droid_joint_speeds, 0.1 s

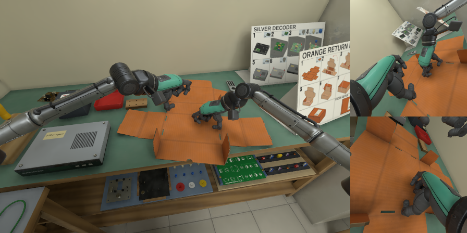R joints 66 28 -59 74 80 -64 -37, 589 -60 -1, 0 0 -100, 35 94 0, 30, tips 15 16 107, 16 78 107, 6 44 75, -10 40 66, -21 39 60. L joints 70 48 -63 109 59 -44 18, 574 49 135, 26 -25 -93, -69 62 -36, 31, tips 16 -15 107, 16 -79 108, 6 -43 74, -10 -40 66, -22 -40 60. Torso joints 221. Base. Head 7 34. Camera 153 10 456, 72 10 -68, 12 -99 -2

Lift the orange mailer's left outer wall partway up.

[-0.01, -0.01, 0.00, -0.01, 0.00, 0.01, -0.01, 0.68, 0.000, 0.000, 0.000, 0.000, 0.000, 0.000, 0.000, 0.000, 0.000, 0.000, 0.000, 0.000, 0.000, 0.000, 0.000, 0.13, 0.21, 0.12, 0.07, 0.38, -0.10, -0.20, 0.68, 0.000, 0.000, 0.000, 0.000, 0.000, 0.000, 0.000, 0.000, 0.000, 0.000, 0.000, 0.000, 0.000, 0.000, 0.000, 0.000, 0.000, 0.000, 0.00, 0.00, 0.00]
